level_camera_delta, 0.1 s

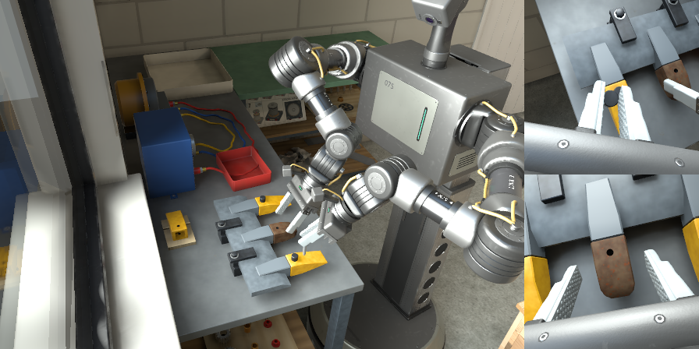R 84 851 940, -51 84 -18, -33 0 94, 72. L 121 771 787, -60 79 13, 21 0 98, 16. Base. Camera 934, 1 59 80, 100 -2 0

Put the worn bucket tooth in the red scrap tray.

R494522498 L500500500500500500485 B500500500
